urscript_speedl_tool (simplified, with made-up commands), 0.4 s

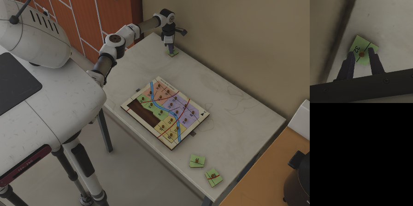R 81 1197 1244, 14 99 -2, -12 0 -99, 30. Base. Camera 1223, -1 81 59, 100 1 0

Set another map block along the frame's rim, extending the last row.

speedl(in_tool([-0.002, 0.000, 0.006, 0.00, 0.00, -0.01]), a=5)
rq_move(248)
set_base([0.000, 0.000, 0.000])
